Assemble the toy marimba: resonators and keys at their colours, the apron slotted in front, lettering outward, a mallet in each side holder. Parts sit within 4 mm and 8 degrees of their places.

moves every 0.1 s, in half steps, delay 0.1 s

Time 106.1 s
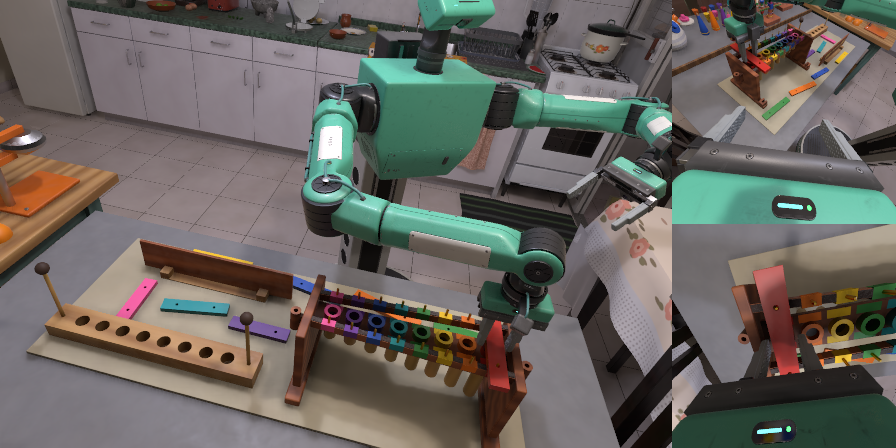C537 R590653370500600500403500523040e509611415 L649614432424558471465500594110e731595531

R496476504500498500500
R487466518500492500500
R471464541500484500500
R456470565500474500509
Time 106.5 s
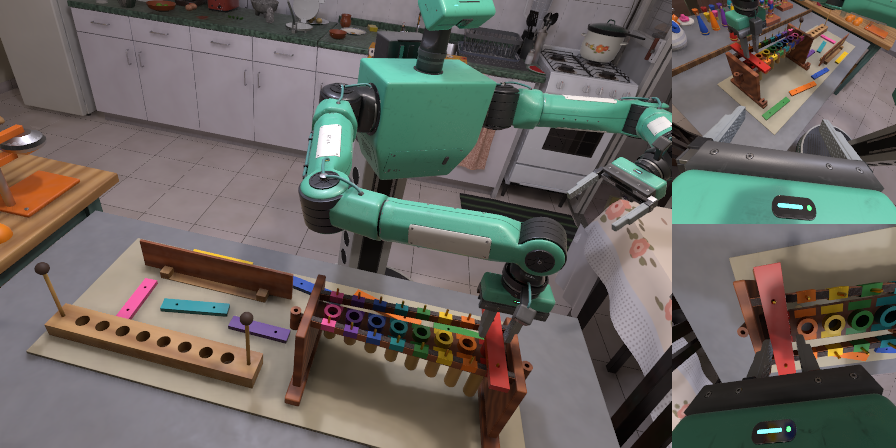C537 R588648373500600500402500518035e508609415 L650614432424558471465500594110e731595531

R445480580500468500500
R441490587500464500500
R441498587503464500500e426504517
R442504585503464500500
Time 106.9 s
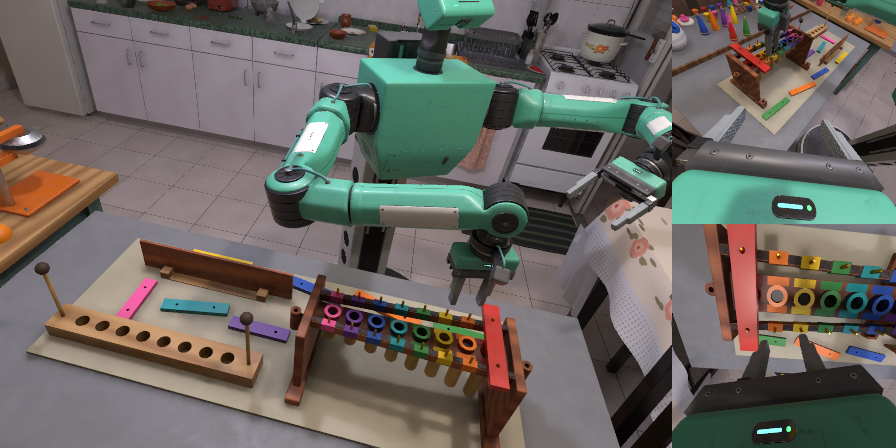C537 R577645390500600499400500493044e492609417 L649614432424558471465500594110e731595531

R445510585501462501500
R445522582501462501500
R449532578500462500500
R453544573501464499500
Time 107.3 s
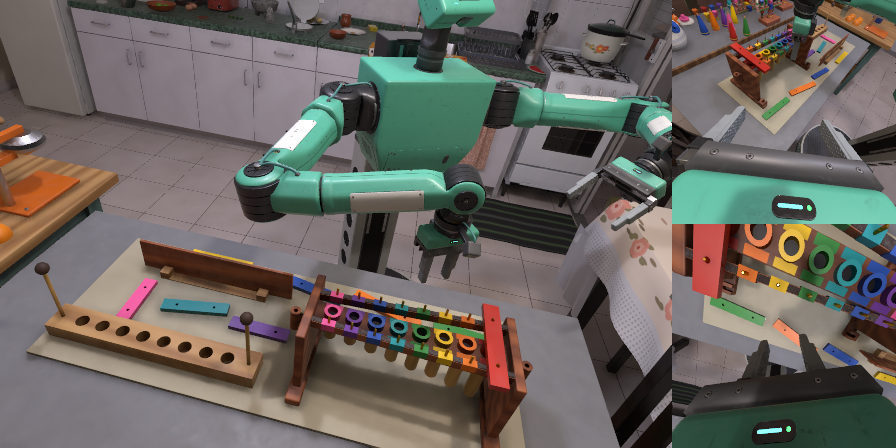C537 R565648408500600499406500466044e477611422 L649614432424558471465500594110e731595532

R457558566503464500500
R462570557501462501500
R467578549500464500500
R475586540500464500500
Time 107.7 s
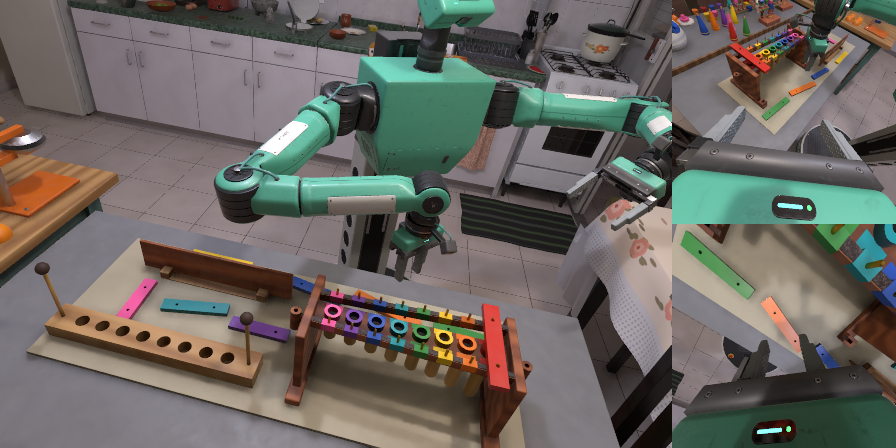C537 R557662421500600500419500441044e466617428 L649614432424559471465500594110e731595531

R482594529500464500500
R487596521500466500500e487532515
R491592513501468499500
R495574509501474499500
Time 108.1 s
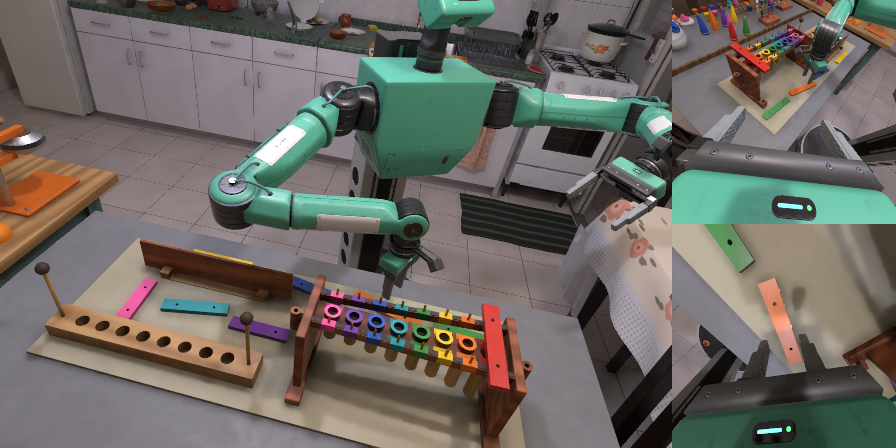C537 R553683427500600500438500421044e461625432 L649614432424559471465500594110e731595531

R497548506500484500500
R500526503500492500500
hold
R499500501
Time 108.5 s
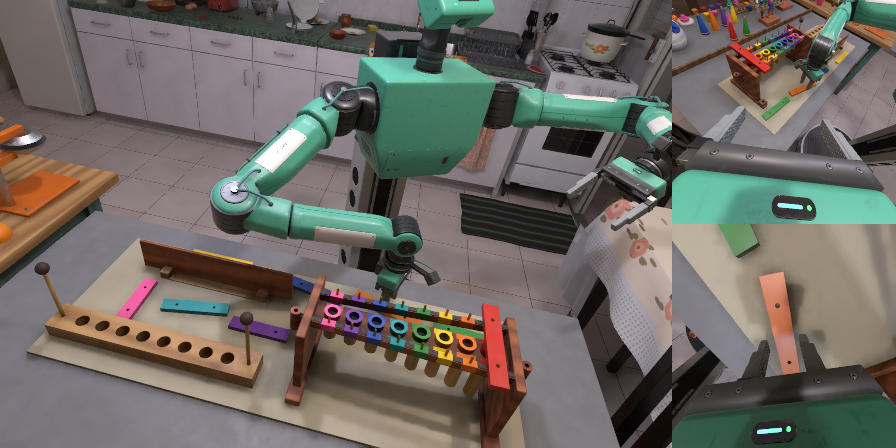C537 R553693427500600500447501415044e460630434 L649614432424559471465500594110e731595531

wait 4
R501498501
hold
hold
hold
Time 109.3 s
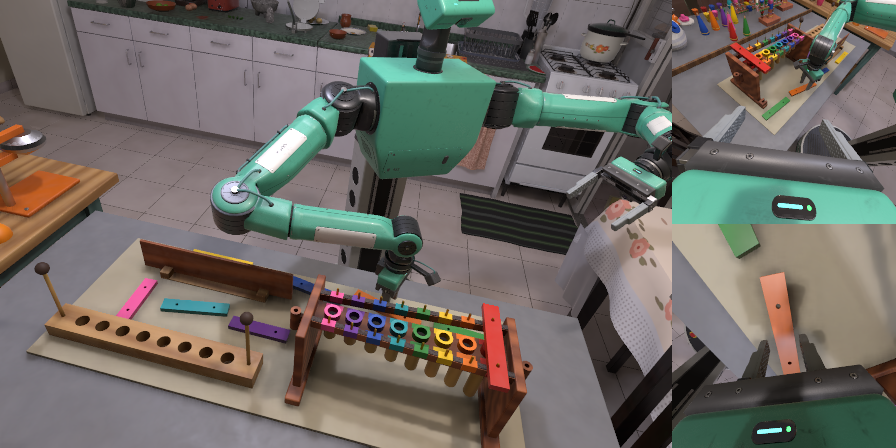C537 R553693427500600500447501415044e461630434 L649614432424559471465500594110e731595531

R497512503
R496524502497498500500
R497526500
R499522501500500500500
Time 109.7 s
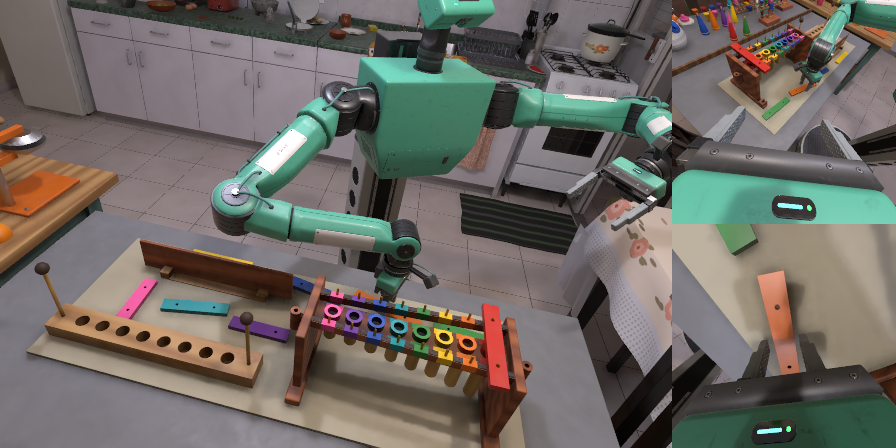C537 R552696427500600500448500415044e461631434 L649614432424559471465500594110e731595531

R499514501
hold
hold
R499498501500500500480
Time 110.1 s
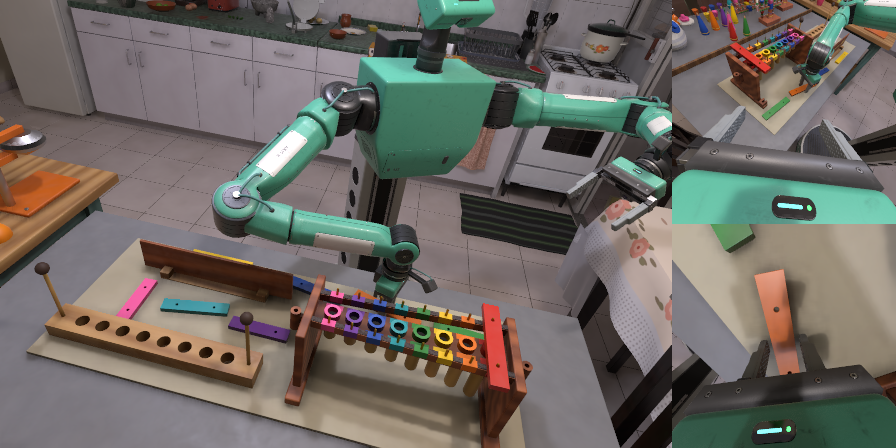C537 R552699427500600500448500415044e461633435 L649614432424559471465500594110e731595531

hold
hold
hold
R499494501
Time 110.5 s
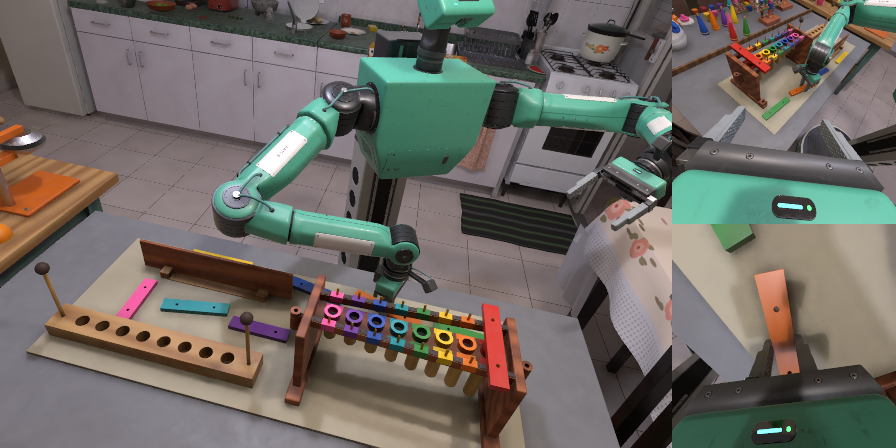C537 R552699427500600500448500415031e461632435 L649614432424559471465500594110e731595531

R499478501500504500500
R500458500500510500504
R500430500500520500500
R500406500500528500500
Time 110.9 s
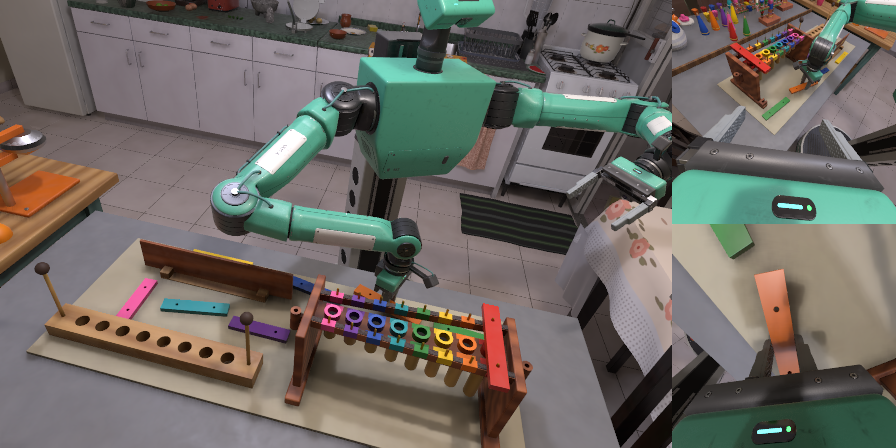C537 R552693427500600500443500418031e460631434 L649614432424559471465500594110e731595531

R501396496500532500500e502456486
R504396493500534500500
R505396488500536500500
R508398483500536500500
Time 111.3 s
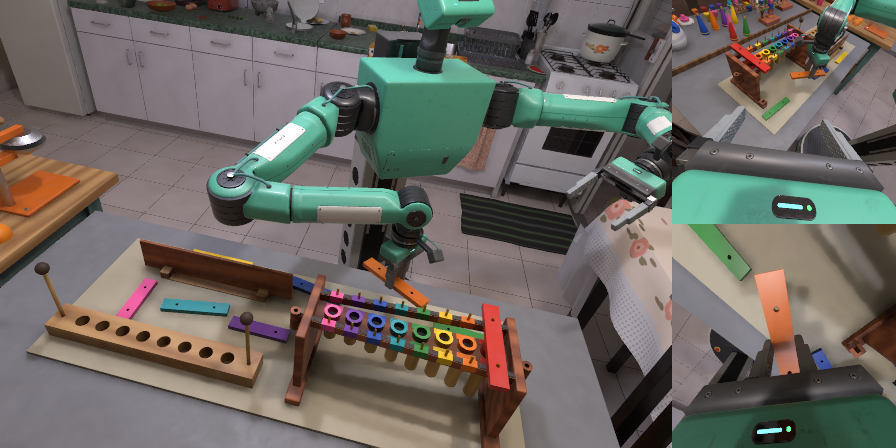C537 R553670426501600500424500435031e461622432 L649614432424559471465500594110e731595531

R511402475500536500500
R515408468499536501500
R520416456499534501500e531454477
R528428445500534500500e537436477
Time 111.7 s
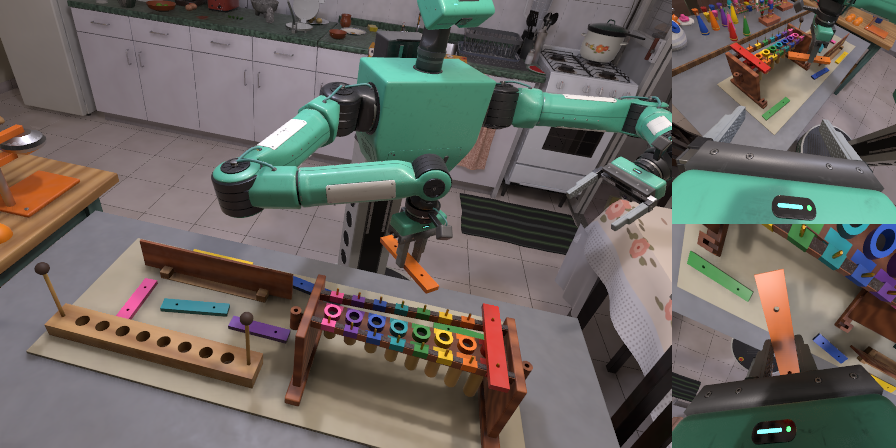C537 R556649419500600499409500458031e465614428 L649614432424559471465500594110e731595531

R534450429500536500500e543450476
R538474419500536500500e551478476
R543498413500536500500
R543512410499536499500
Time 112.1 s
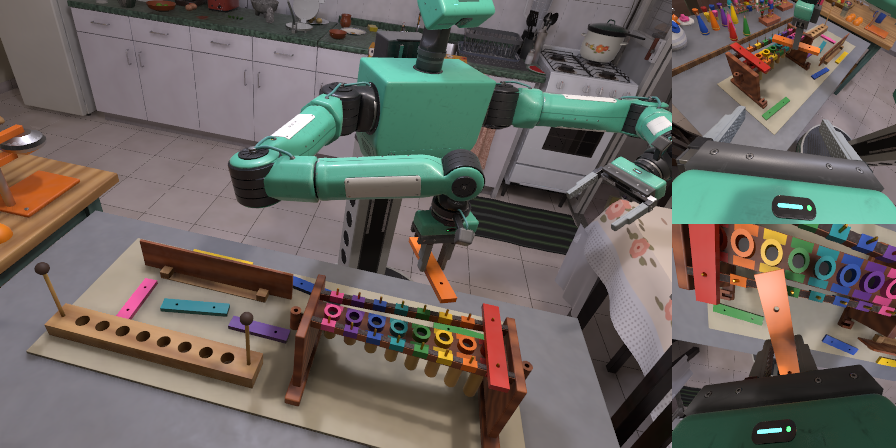C537 R565640402500600500401500485031e474604422 L649614432424559471465500594110e731595531

R543518410499534499500
R542520411499532499500
R541520416497530500500
R537520426497526500500
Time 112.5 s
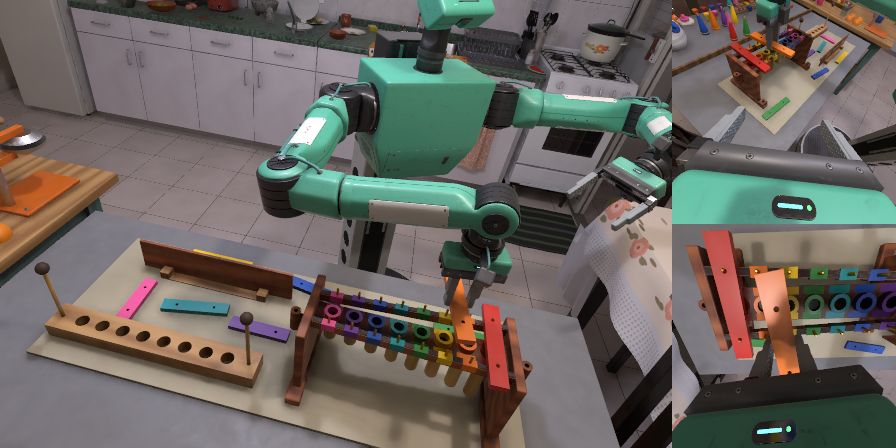C537 R574644382500600501401500511031e488604418 L649614432424559471465500594110e731595531

R523518451497518500500
R510516474497510500500
R501510490
R499504499
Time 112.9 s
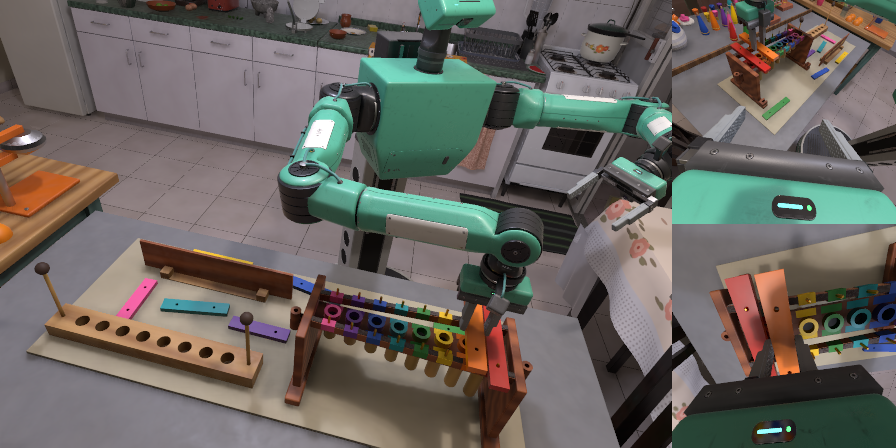C537 R579647372500600500403500523031e498605416 L649614432424559471465500594110e731595532

hold
hold
R499502504501500499500
R499506504
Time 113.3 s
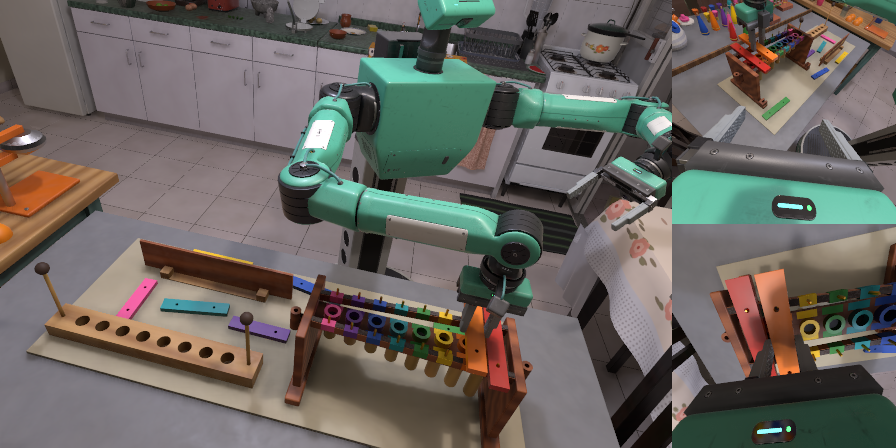C537 R579648372500600500403500523031e498606416 L649614432424559471465500594110e731595532

R499510501
R499514501
R499520501
R499524501
